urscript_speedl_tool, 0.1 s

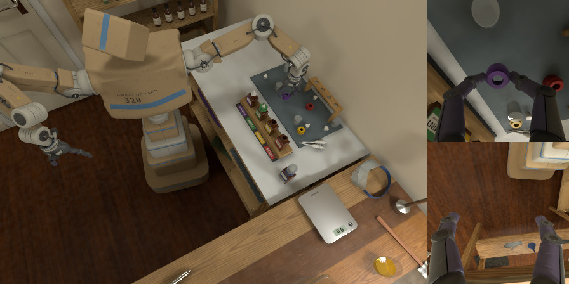R -619 960 380, 0 100 0, 97 0 25, 126, tips 0 -74 146, 0 74 147. L 384 1077 795, 0 100 0, 100 0 8, 35, tips 0 26 145, 0 -26 146. Base. Camera 1145, -1 90 43, 100 1 0

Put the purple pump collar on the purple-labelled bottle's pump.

speedl(in_tool([0.000, 0.000, 0.000, 0.00, 0.00, 0.00]), a=5) # right
rq_move(0) # right
set_thumb([0.000, 0.000, 0.000]) # right
set_index([0.000, 0.000, 0.000]) # right
speedl(in_tool([0.009, -0.087, -0.121, -0.02, 0.00, -1.49]), a=5) # left
rq_move(214) # left
set_thumb([0.000, 0.000, 0.000]) # left
set_index([0.000, 0.000, 0.000]) # left
set_base([0.000, 0.000, 0.00])
